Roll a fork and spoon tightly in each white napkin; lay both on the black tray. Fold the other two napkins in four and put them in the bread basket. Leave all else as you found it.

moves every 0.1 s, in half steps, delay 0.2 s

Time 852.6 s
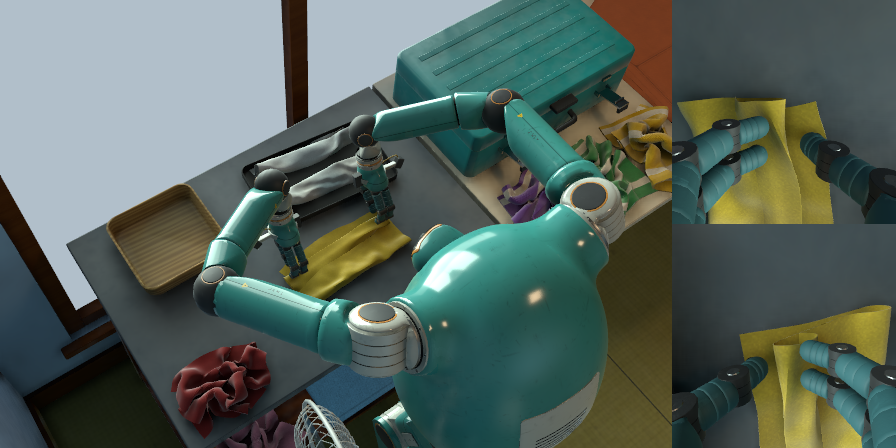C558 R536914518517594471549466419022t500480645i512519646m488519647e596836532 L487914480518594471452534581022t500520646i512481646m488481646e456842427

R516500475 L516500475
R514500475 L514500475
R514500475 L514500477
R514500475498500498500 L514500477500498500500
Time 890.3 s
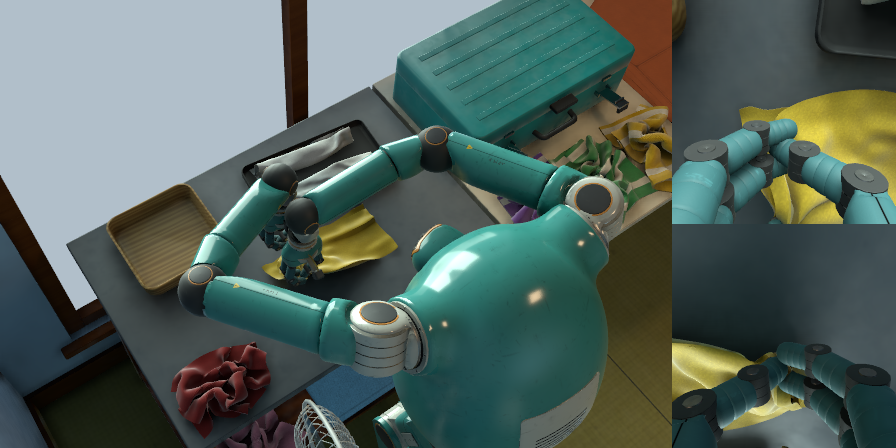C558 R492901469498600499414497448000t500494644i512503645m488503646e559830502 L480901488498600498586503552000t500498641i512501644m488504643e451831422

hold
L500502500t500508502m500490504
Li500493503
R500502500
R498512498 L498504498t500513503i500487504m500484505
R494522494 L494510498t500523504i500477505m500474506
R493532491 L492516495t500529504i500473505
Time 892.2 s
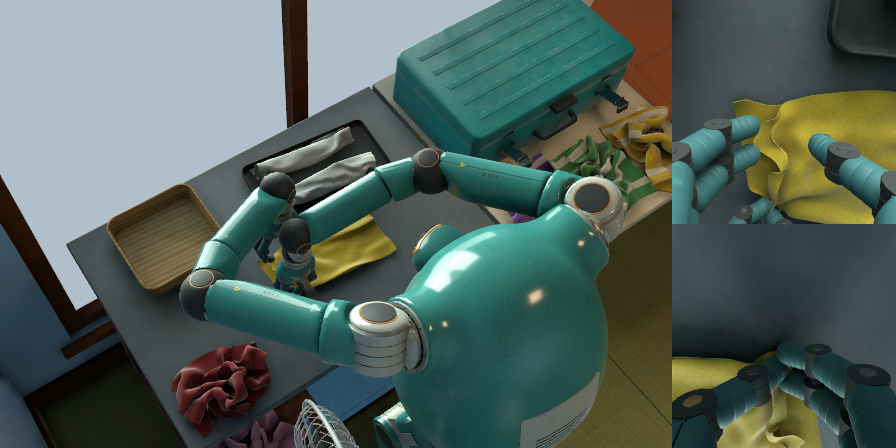C558 R489915466497600499414497448000t500494644i512503645m488503646e557839494 L479908487498600498586503552033t500526645i512475647m488475647e451834421

L487520487t500499500i500501499
L491522491502498498500t500499500
L496526496
L498526498500500500500
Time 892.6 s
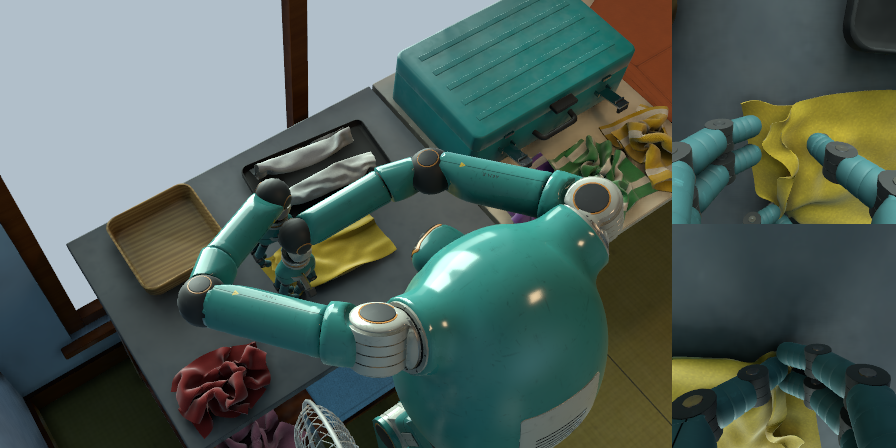C558 R488915466497600499414497448000t500494644i512503645m488503646e557839494 L477911485499600499586502552031t500525645i512476647m488476647e450835418

L500516500
L500506500
hold
hold
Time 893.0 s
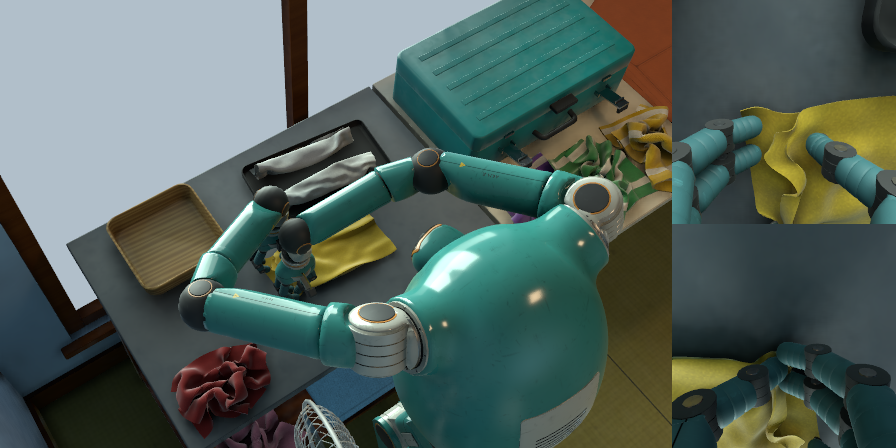C558 R488915466497600498414497448000t500494644i512503645m488503646e557839494 L476916485499600500585501552031t500524646i512477646m488476647e451837418

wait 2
L500502500
L500506500
L500508500
hold
L498508498
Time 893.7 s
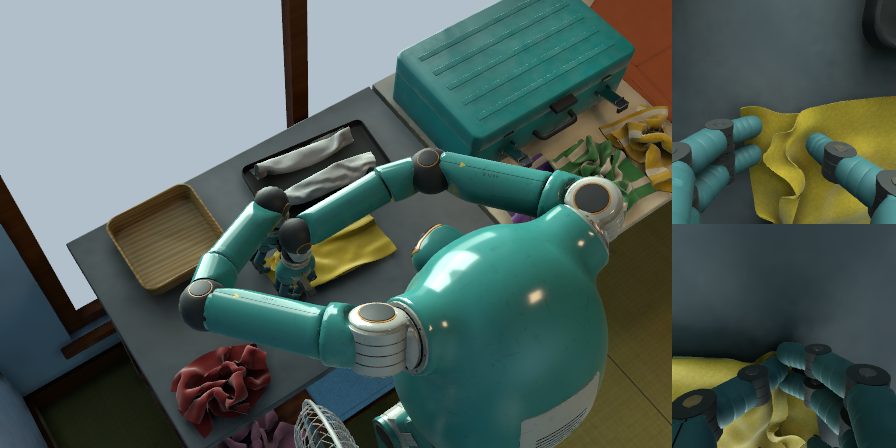C558 R488915466497600499414497448000t500494644i512503645m488503646e557839494 L476916485499600500585501552030t500524645i512477646m488476647e451838418

hold
Lm500501499
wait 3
L498506498t500496500i500505500m500504500
hold
hold
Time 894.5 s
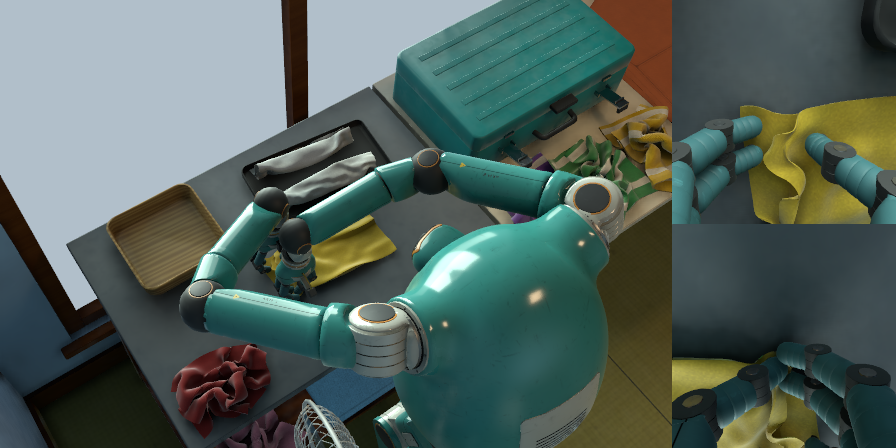C558 R489915466497600498414497448000t500494644i512503645m488503646e557839494 L477916485499600500585500552029t500524645i512477646m488477646e451838417

Lt500496500i500505500m500504500
L498504498i500505500m500504500
Lt500496500
L500506498i500505500m500504500
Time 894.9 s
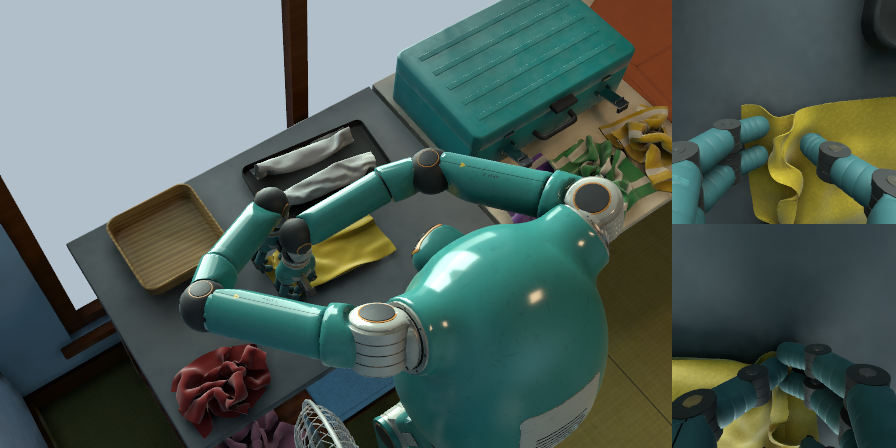C558 R489915466497600498414497448000t500494644i512503645m488503646e557839494 L477916485499600500585501552020t500519645i512482646m488482646e451838417

Lt500497500i500505500m500504500
Lt500497501i500505500m500504500
L498506498t500497501i500505500m500504500
Lt500497500i500505500m500504500
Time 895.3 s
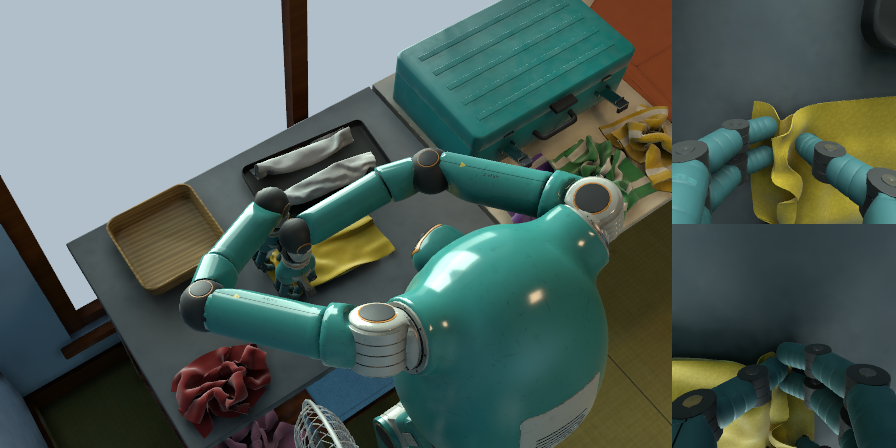C558 R489915466497600499414497448000t500494644i512503645m488503646e557839494 L477916485499600500585501552012t500516645i512488647m488486646e451838417

Lt500496500i500505500m500504500
L498506498t500496500i500505500m500504500
Li500505500m500504500
Lt500496500i500505500m500504500
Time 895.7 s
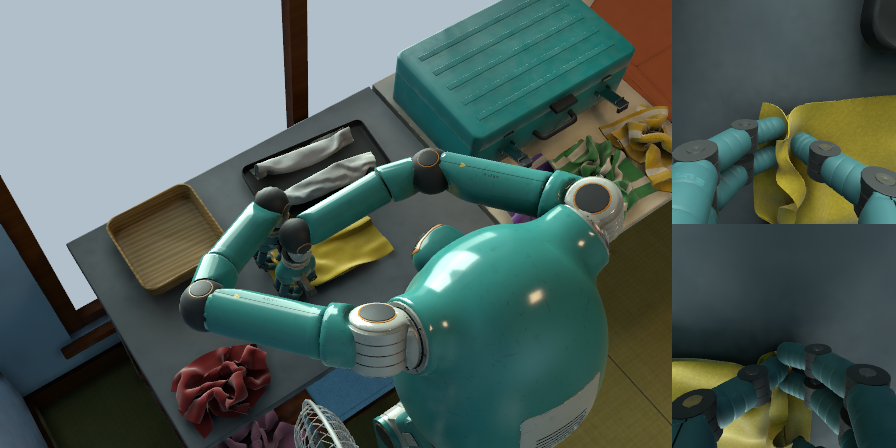C558 R489915466497600498414497448000t500494644i512503645m488503646e557839494 L477916485499600500585501552004t500513645i512493647m488490646e451838418

Lt500501500i500506499m500505500
Lm500505500
Li500502499m500506500
L500506498t500499500i500503499m500504499
Lt500488495i500510495m500508495
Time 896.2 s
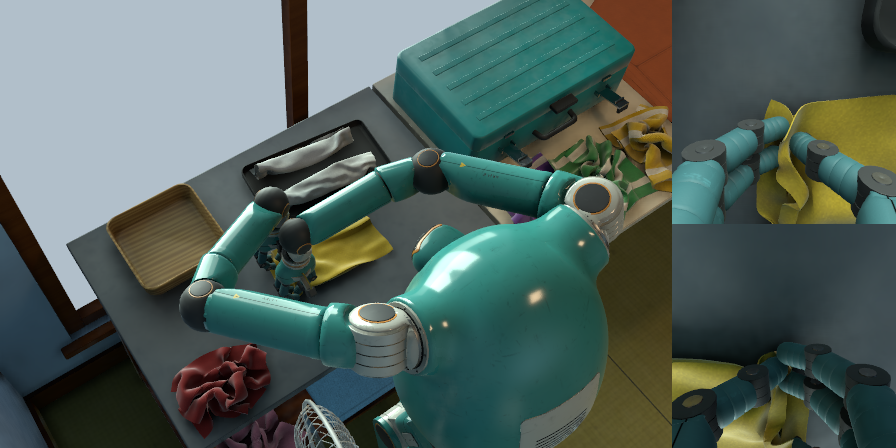C558 R489915466497600499414497448000t500494644i512503645m488503646e557839494 L476916485499600500585501552001t500513646i512496647m488494647e451838417

Lt500479490i500517491m500515491
L502504500t500473486i500522488m500519489
Lt500475486
L500504498
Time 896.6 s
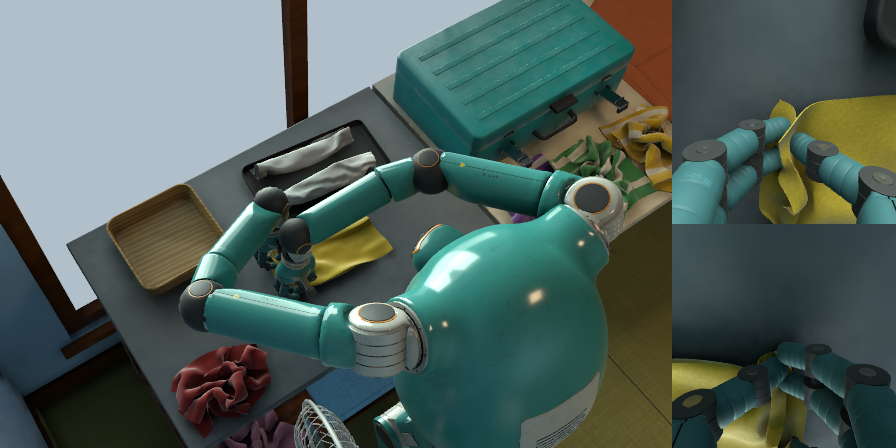C558 R489915466497600498414497448000t500494644i512503645m488503646e557839494 L476916485499600500585501552000t500512645i512497647m488497646e451838417

L500506498
hold
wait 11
R500486500e496484504 L500488500498500500500
R500470500500498498500 L502468500496500502500
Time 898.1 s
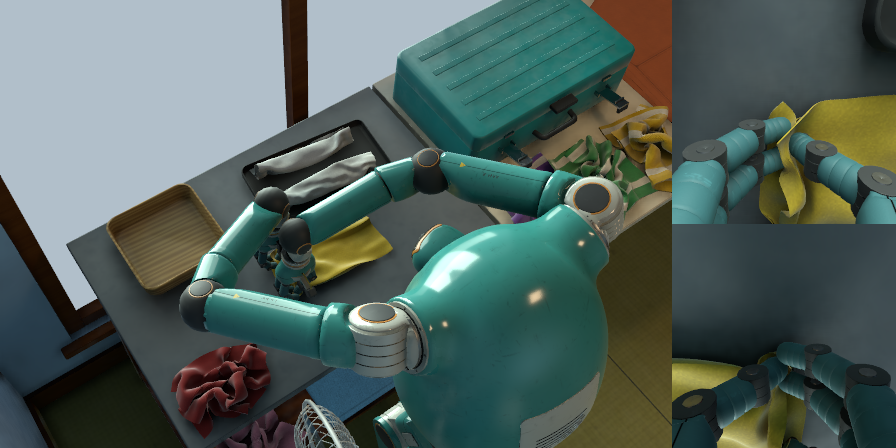C558 R489915466497600499414497448000t500494644i512503645m488503646e557839494 L476916485499600500585501552000t500511645i512497647m488497646e451838418

R504462502 L504456502
R506462502 L506454504
R510460507 L508456507
R512462507 L509460509
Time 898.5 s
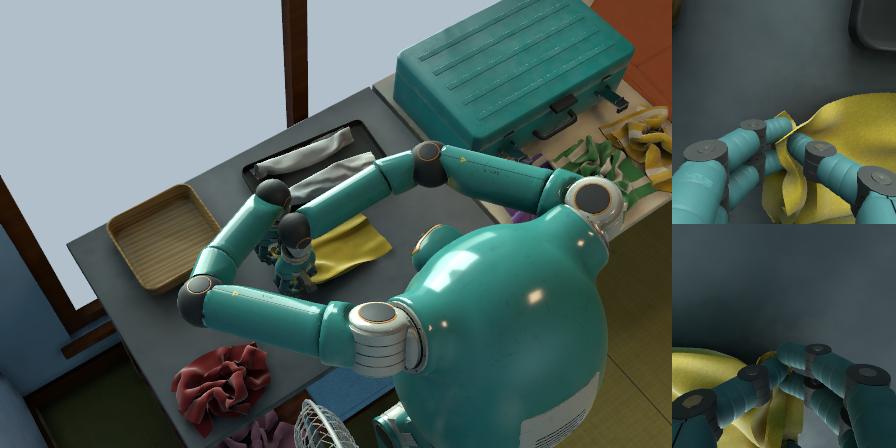C558 R489908466498600499415497448000t500494644i512503645m488503646e556835496 L477910485498600498585503552000t500510644i512497647m488498645e450835418

R508476505 L508476505
hold
hold
hold
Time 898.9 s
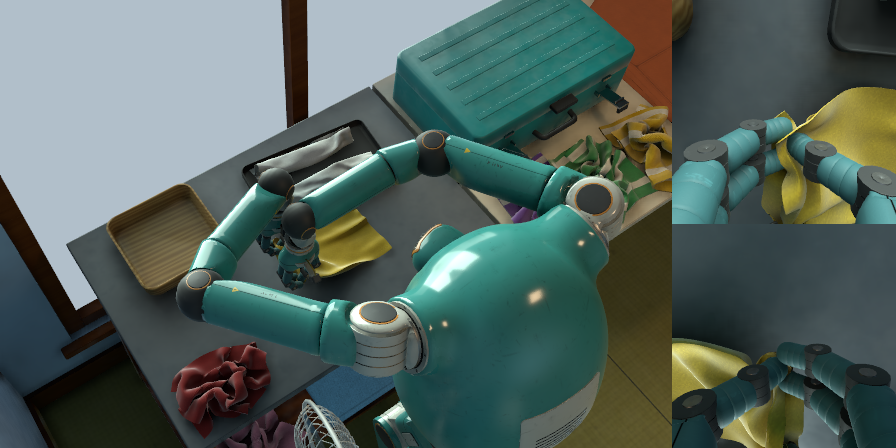C558 R491902467498600499415497448000t500494644i512503645m488503646e558831500 L478903486498600498585503552000t500510644i512497647m488498645e450831419

hold
R506478502 L506476506
R512456505 L511452511
R513444509 L515442511
R513448507500502500500 L513444509
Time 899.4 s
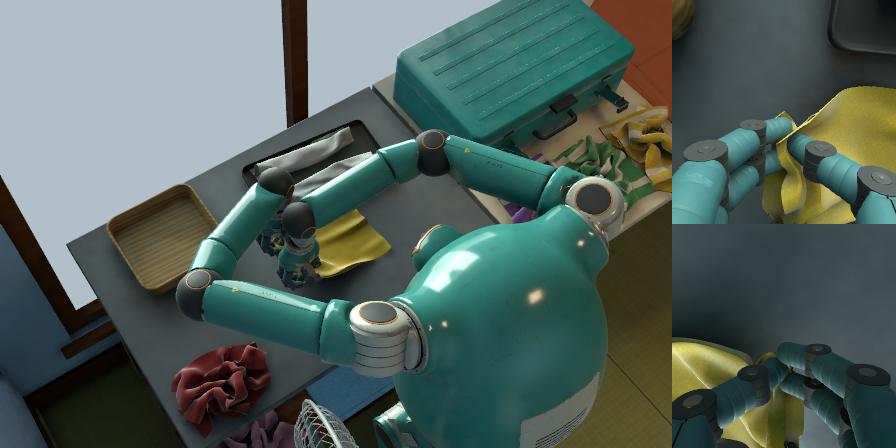C558 R491900467498600499415498448000t500494644i512503645m488503646e558830500 L479901486498600498585503552000t500510644i512498647m488498645e450831420

R510448505 L510444507
R506446502e503464510 L508444507
R504448500e502464506 L506446504
R504446500 L504446502
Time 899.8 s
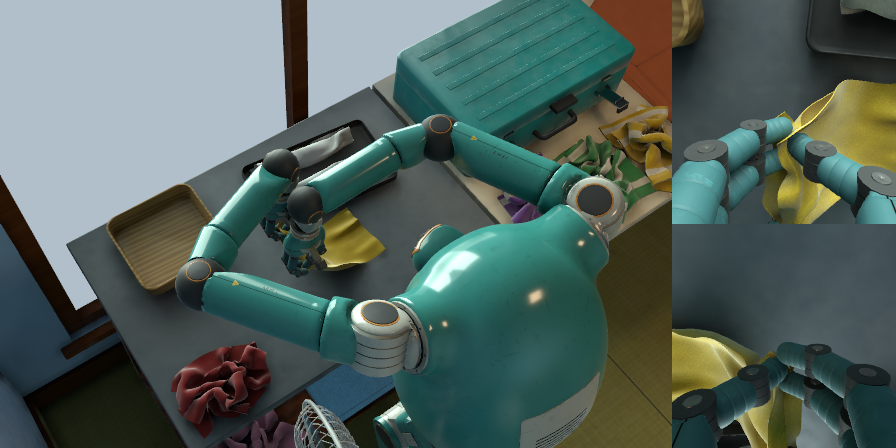C558 R494888469497600499414497448000t500494644i512503645m488503646e560824505 L481889488498600498585503552000t500510644i512498647m488498645e450825422

R502446500 L502446502
R502448500 L500446502
R502448500 L500446500
R502448500 L502446500
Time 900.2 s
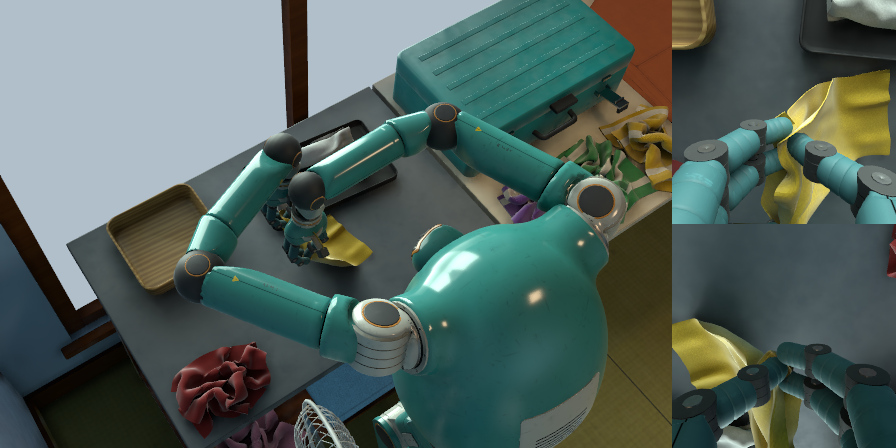C558 R494877469497600499414497448000t500494644i512503645m488503646e560816506 L482877489497600498585503552000t500510644i512498647m488498645e450820423

R500450500 L502450500
R500454500 L500454502
R498456498 L498454500
R496456498 L496454498
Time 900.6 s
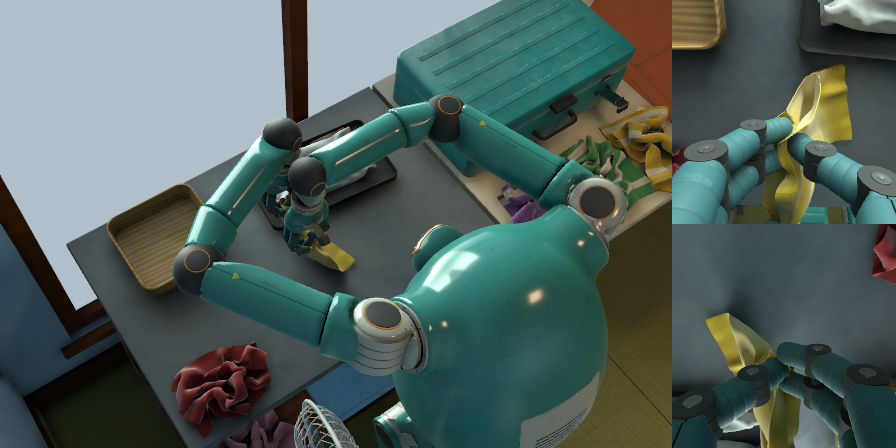C558 R495865469497600499414497448000t500494644i512503645m488503646e561811506 L483865489497600498585503552000t500510644i512498647m488498645e451814424

R492458493 L490456495
R489458491e493470481 L488458493
R485460491 L485460491
R485464491 L485464491e499476486
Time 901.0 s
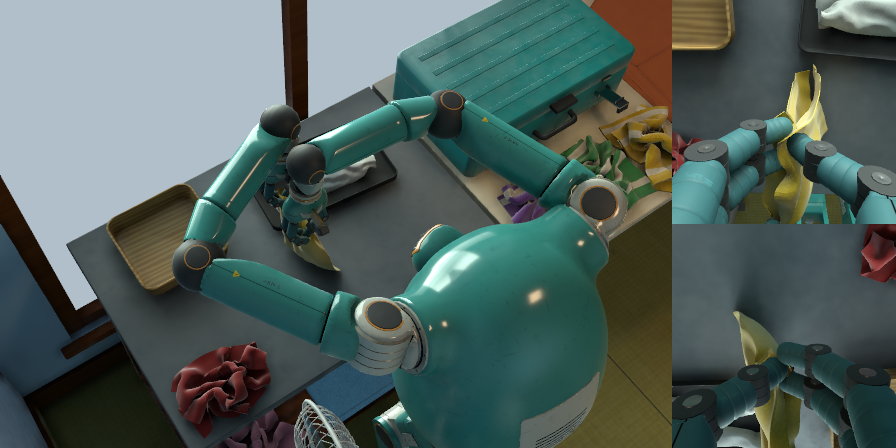C558 R494856469497600499414497448000t500494644i512503645m488503646e560806504 L481856489497600498585503552000t500510644i512498647m488498645e451810423

R487470491 L485470491e499470484
R487472491 L487470493e501466484
R489476491 L488476493e501476488
R490480493 L490480493
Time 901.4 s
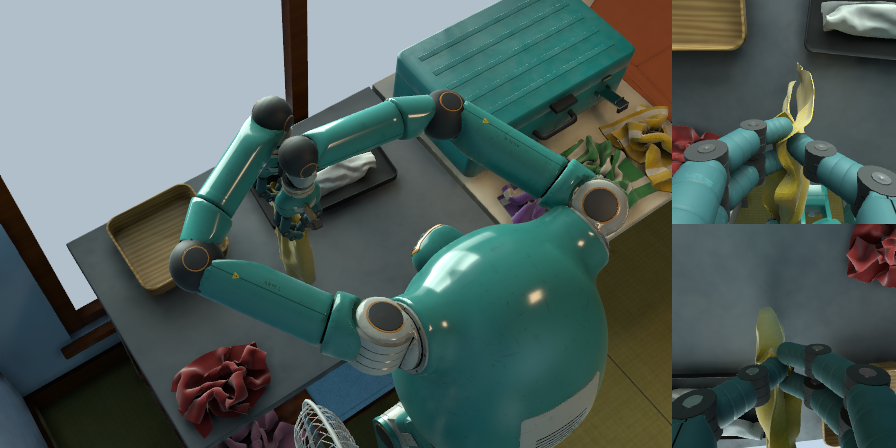C558 R491848467497600499414497448000t500494644i512503645m488503646e558800499 L478848487497600498585503552000t500510644i512498647m488498645e451804420

R490486495 L490486495500500498500
R490488495 L492486497
L494492498500500500500
hold
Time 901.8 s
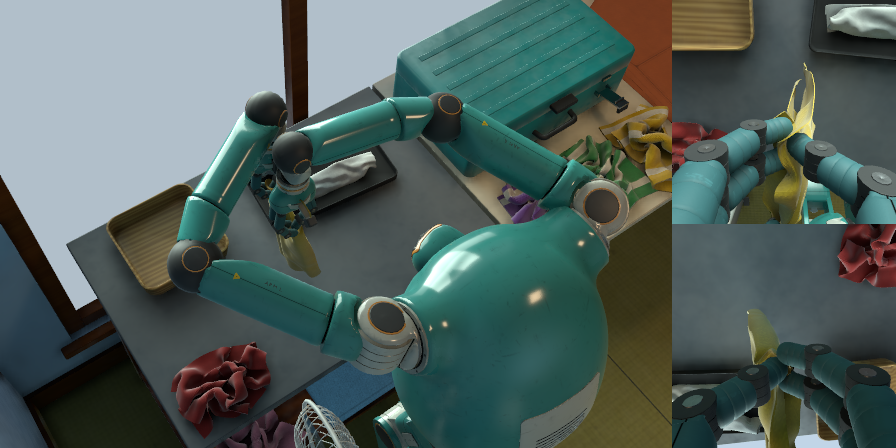C558 R488843465498600499414497448000t500494644i512503645m488503646e556798495 L476843485498600498586503552000t500510644i512498647m488498645e451801418

hold
hold
hold
hold
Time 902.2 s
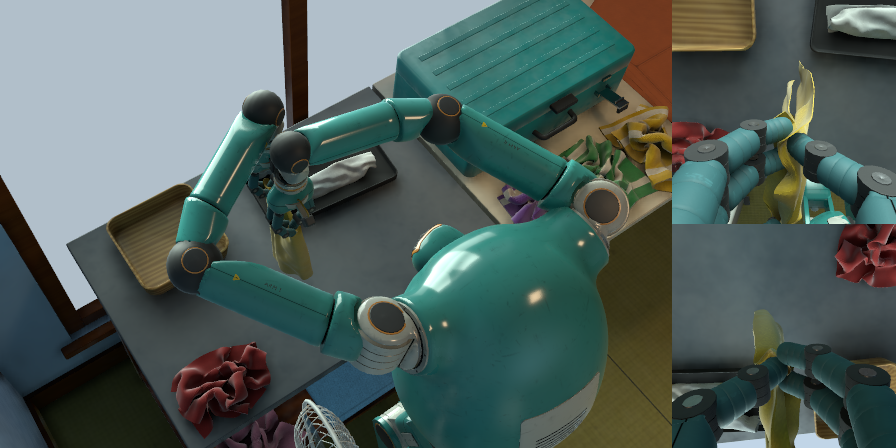C558 R488843465497600499414497448000t500494644i512503645m488503646e556797494 L475842485498600498586503552000t500510644i512498647m488498645e451800418

hold
hold
hold
hold
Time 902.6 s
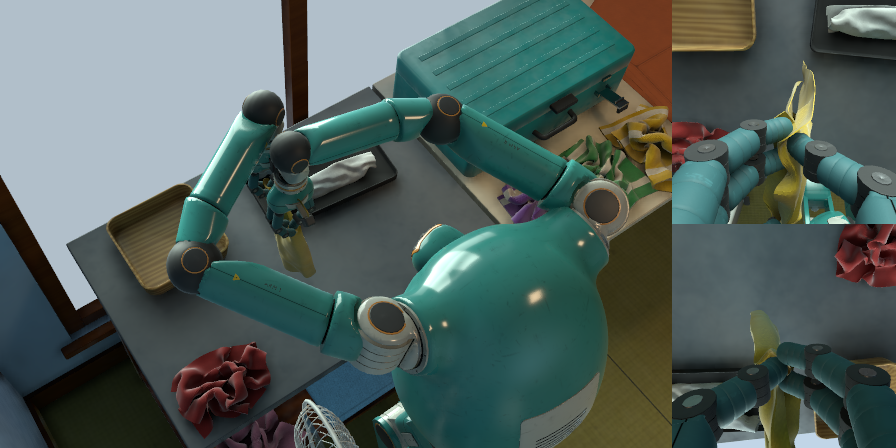C558 R488843465497600499414497448000t500494644i512503645m488503646e556797494 L475842485498600498586503552000t500510644i512498647m488498645e451800418

hold
hold
hold
hold
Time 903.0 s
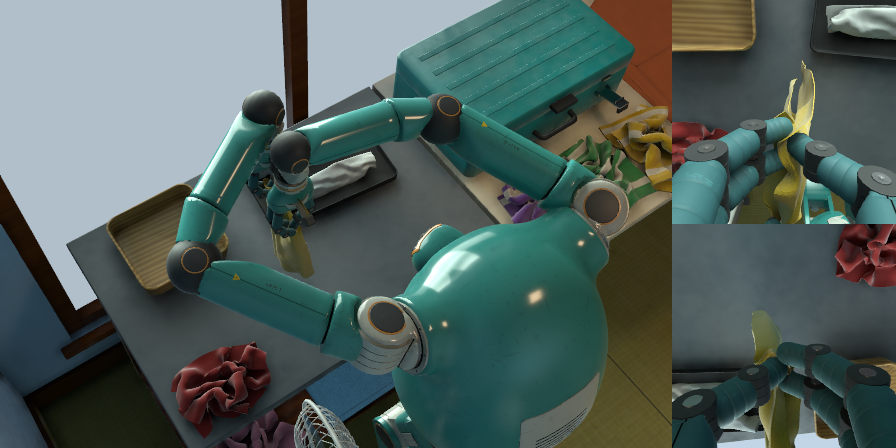C558 R488843465497600499414497448000t500494644i512503645m488503646e556797494 L475842485498600498586503552000t500510644i512498647m488498645e451800418

hold
hold
hold
hold
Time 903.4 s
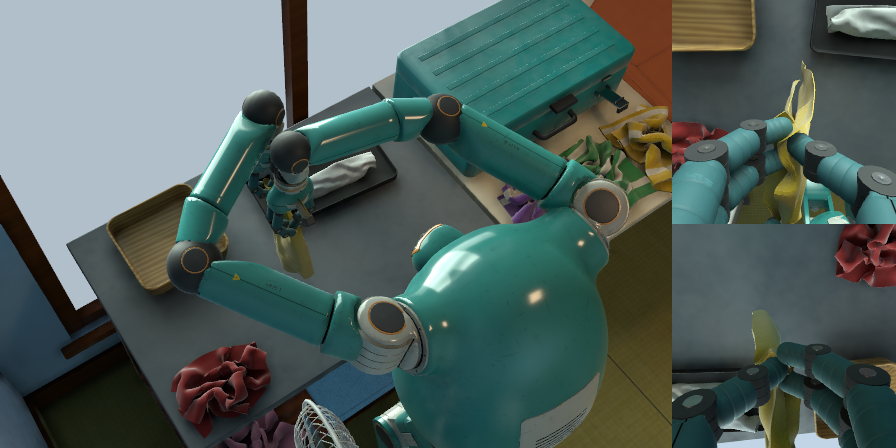C558 R488843465497600499414497448000t500494644i512503645m488503646e556797494 L475842485498600498586503552000t500510644i512498647m488498645e451800418

hold
hold
hold
hold
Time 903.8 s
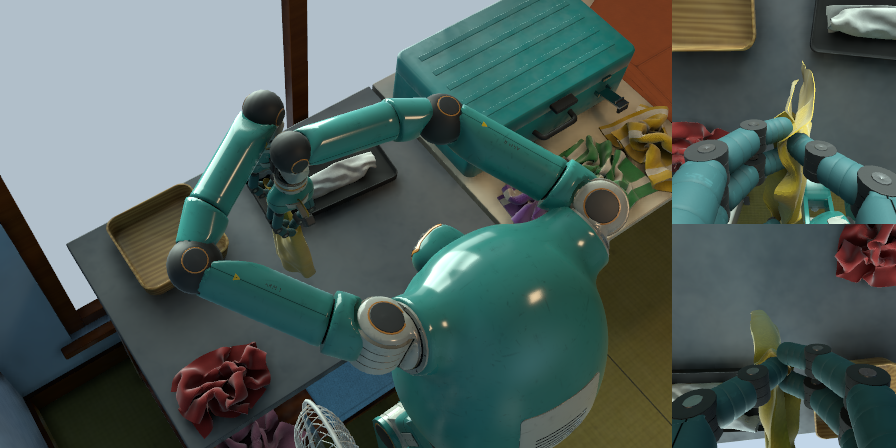C558 R488843465497600499414497448000t500494644i512503645m488503646e556797494 L475842485498600498586503552000t500510644i512498647m488498645e451800418

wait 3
R492510493 L492510493
R485518489 L485520487
R483524487 L485526485
R487524489 L489524489
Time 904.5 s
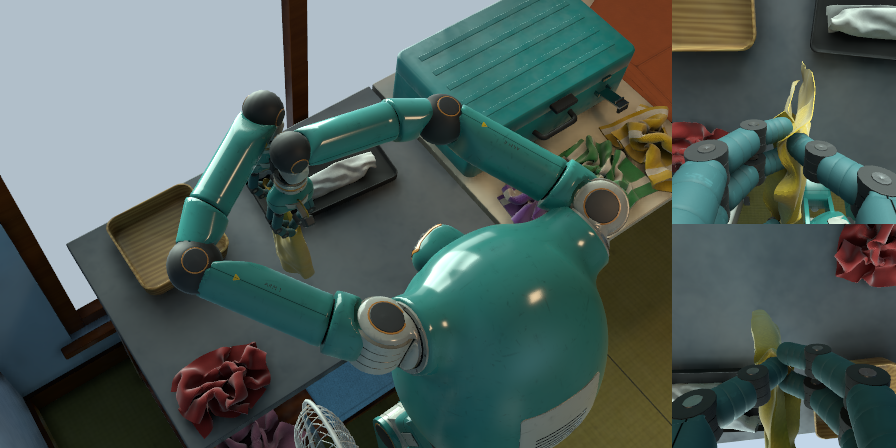C558 R487843465497600499414497448000t500494644i512503645m488503646e556798494 L475843485498600498586503552000t500510644i512498647m488498645e451801417

R492526493 L494526494
R496526498 L498526496
R502528500 L502528498
R508528503 L508528501
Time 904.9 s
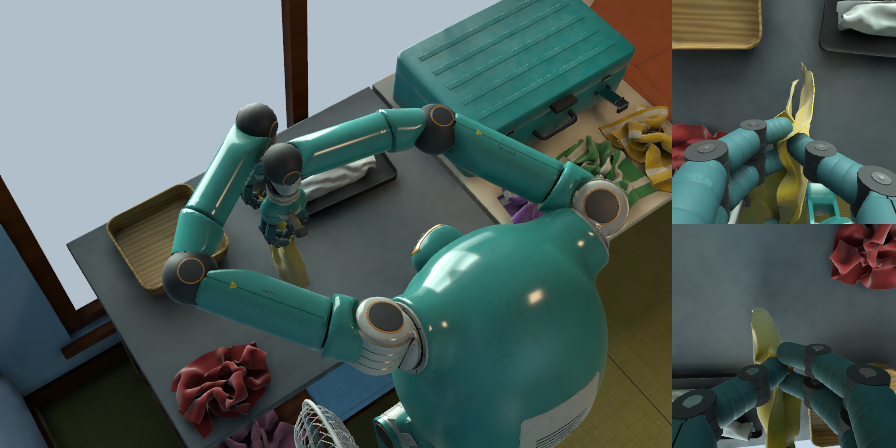C558 R484848462498600499414497448000t500494644i512503645m488503646e553801491 L472849482498600498585503552000t500510644i512498647m488498645e449803414

R514528505 L516528505
R519528510498500500500 L519530510
R523530512 L521530512
R523530514 L523530512
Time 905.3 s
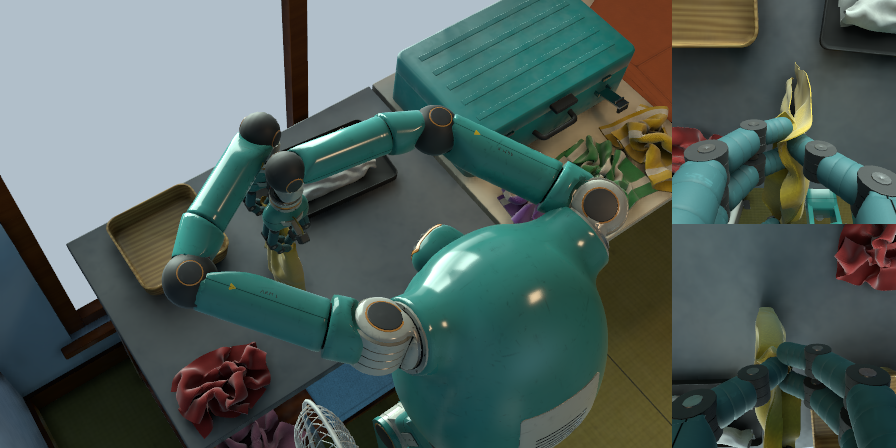C558 R486855463497600499414497448000t500494644i512503645m488503646e554804494 L474855482498600498586503552000t500510644i512498647m488498645e449806414

R525530514 L525530514
R527530516e519510534 L527532516
R529532518 L531532520
R533532521 L533532521
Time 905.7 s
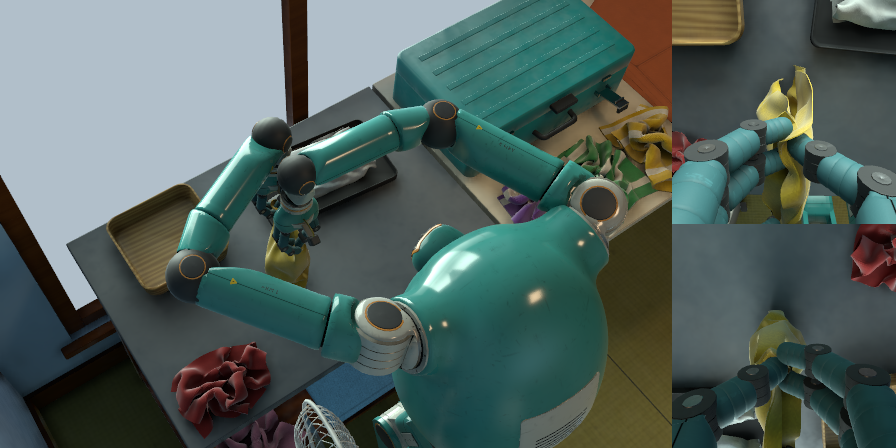C558 R491861465497600498414497448000t500494644i512503645m488503646e558808501 L479861485498600498586503552000t500510644i512498647m488498645e449809418

R536532521 L534532523
R536532523 L536532523
R536532523 L538532523
R535532521 L535532521e513512533
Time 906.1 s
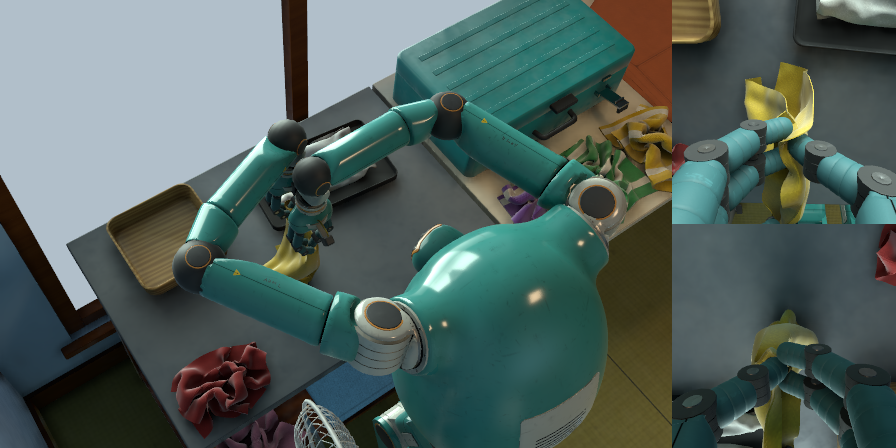C558 R498868470497600498414497449000t500494644i512503645m488503646e563812509 L486868489498600498585503552000t500510644i512498647m488498645e451813425

R535532521 L535534521
R535534521 L535534521502500500500
R535532521 L535534521
R535534521 L533534521
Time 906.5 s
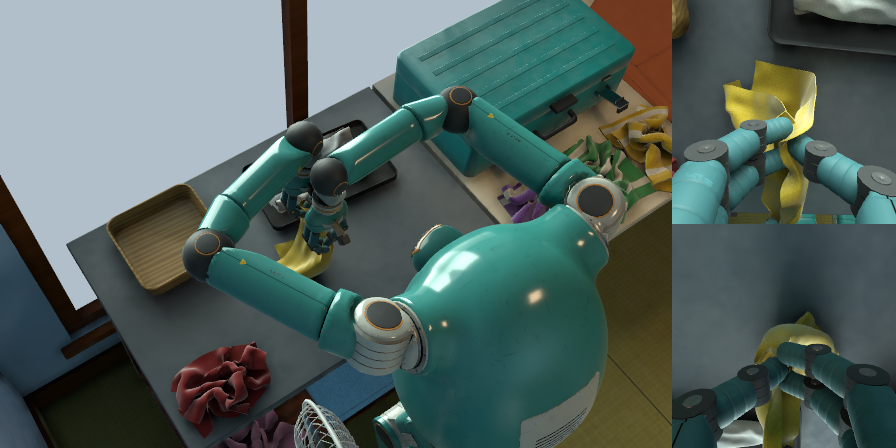C558 R505875474497600498414497448000t500494644i512503645m488503646e569816516 L494875494498600498585503552000t500510644i512498647m488498645e454816432

R533534521 L533534521
R531534520 L533532521
R531532518e529510520 L531530518
R529528518 L529530518
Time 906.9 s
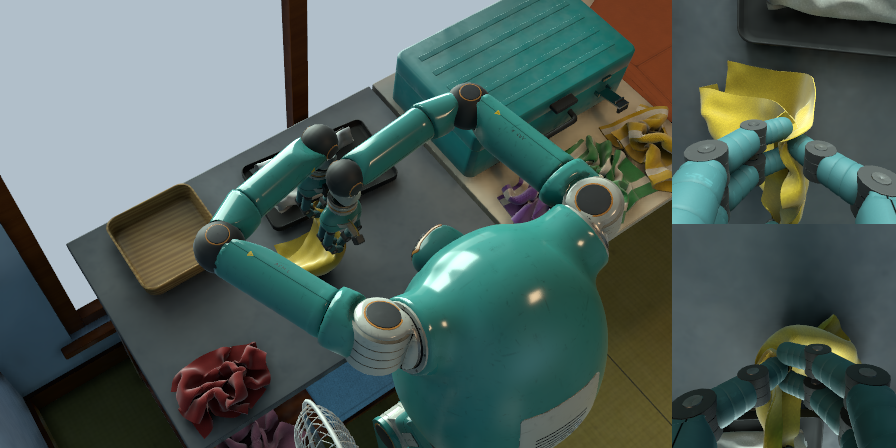C558 R513882479497600498414497448000t500494644i512503645m488503646e575820522 L501883498498600499586503552000t500510644i512498647m488498645e458821439

R527526516 L527528516
R525526516 L525526516
R523524514 L523522514
R519520514 L519520512
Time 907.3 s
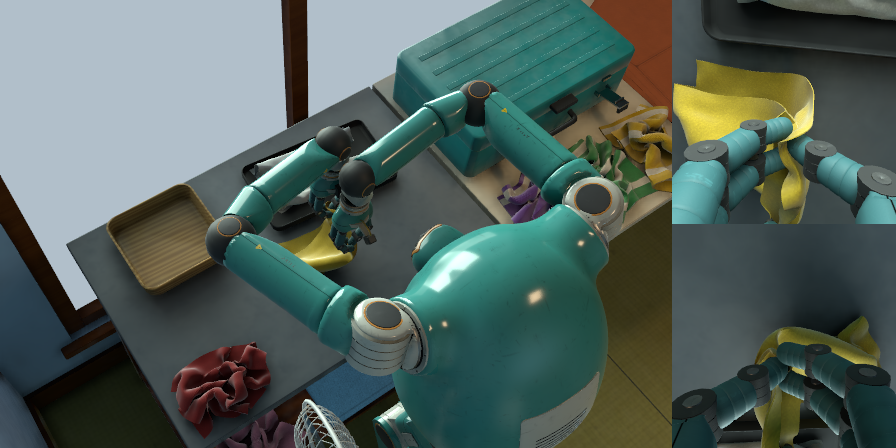C558 R519889482498600498414497448000t500494644i512503645m488503646e581823525 L507889502498600499585503552000t500510644i512498647m488498645e462825444

R512512507 L513514507
R504504502
hold
hold
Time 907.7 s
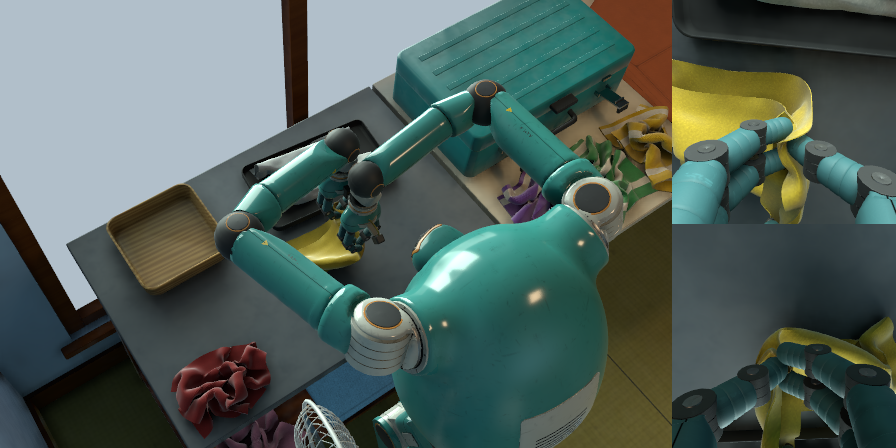C558 R523893485498600498414497448000t500494644i512503645m488503646e585825528 L511893504498600499585503552000t500510644i512498647m488498645e465827448

hold
hold
R500500500 L500498500
hold
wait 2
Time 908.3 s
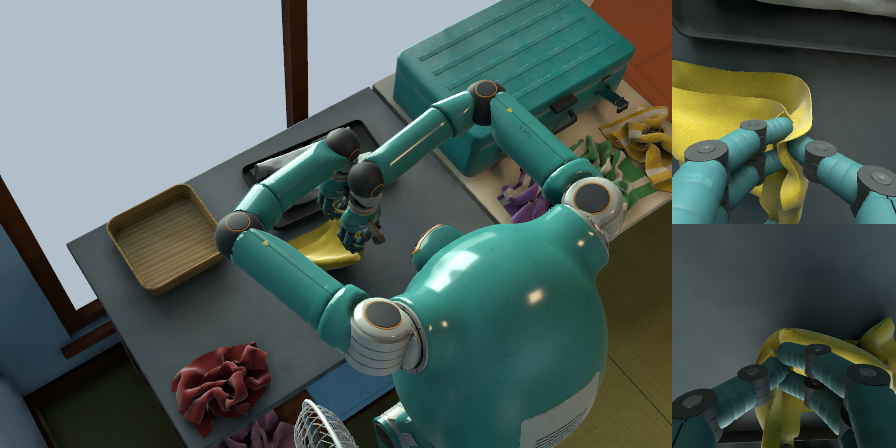C558 R523893485498600498414497448000t500494644i512503645m488503646e585825528 L511893504498600499585502552000t500510644i512498647m488498645e465827448

R510500507 L510500507
R519500512 L519500514
R525500516 L523500516500500502500
R523500516 L523500516
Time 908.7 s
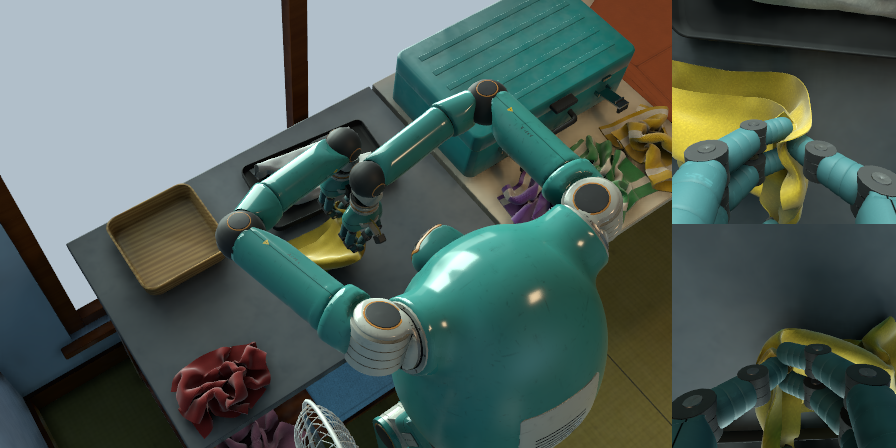C558 R524893486498600498414497448000t500494644i512503645m488503646e585825528 L513893505498600499586502552000t500510644i512498647m488498645e466827448

R523500514 L523500514
R523500514 L521500514
R523500516 L521500516
R523500516 L523500516
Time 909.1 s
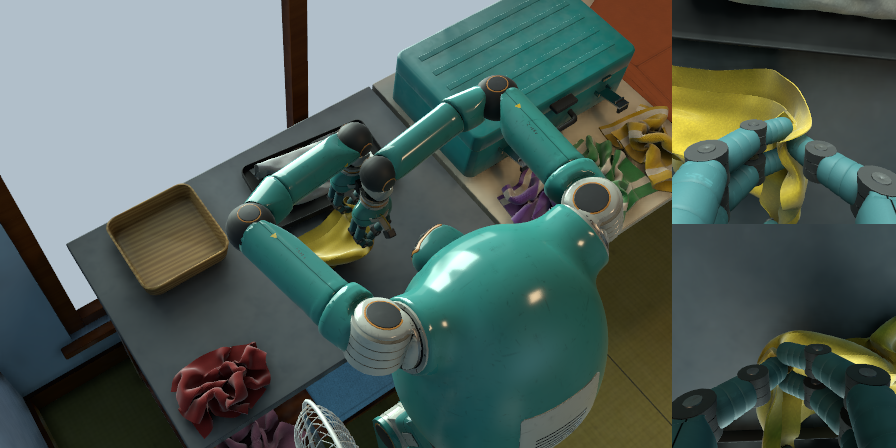C558 R529893489498600498414497448000t500494644i512503645m488503646e591825531 L518893508497600499585503552000t500510644i512498647m488498645e470828453

R523500514 L523498514
R521500514502500500500 L523498514
R521500516 L523500516
R521500514500500500500 L521500514
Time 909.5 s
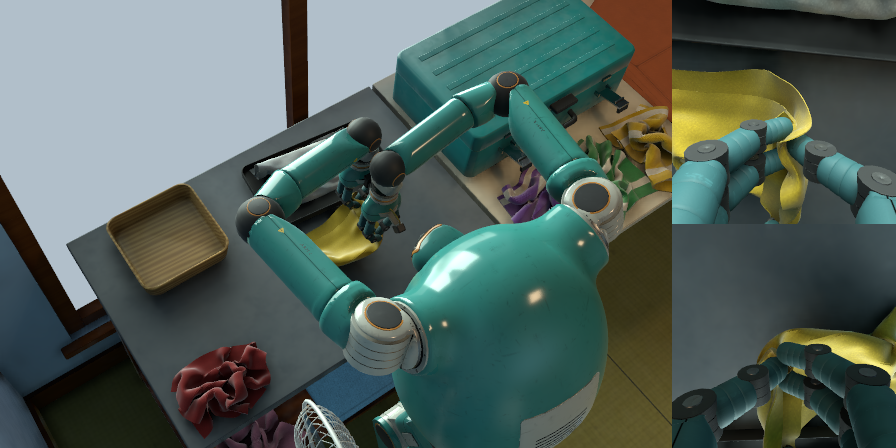C558 R534893492498600498414497448000t500494644i512503645m488503646e596825534 L522893512497600499585503552000t500510644i512498647m488498645e474828456

R513500509 L511500509
R506500502
L500500500
hold
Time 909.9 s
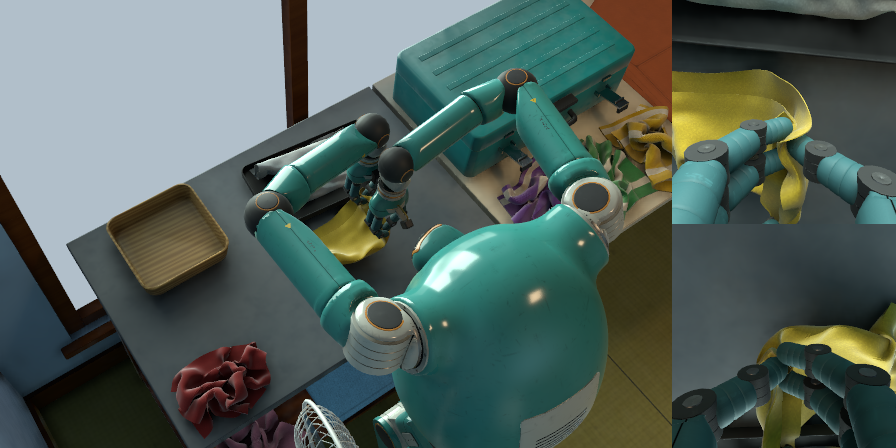C558 R538893495497600499414497448000t500494644i512503645m488503646e601825535 L526893514497600499586503552000t500510644i512498647m488498645e478828459

hold
R485482493 L487482493
R471462484 L471464484
R464452479 L464454479
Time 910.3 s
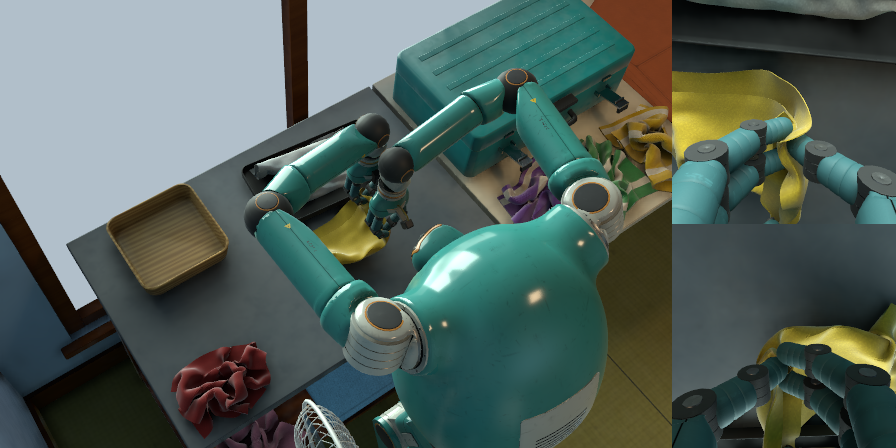C558 R538893494498600499414497448000t500494644i512503645m488503646e601825535 L526893514497600499586503552000t500510644i512498647m488498645e478828459

R464454479 L464454479
R463454481e463468483 L464454479498500500500
R464454479 L464454479
R460452475 L460452477
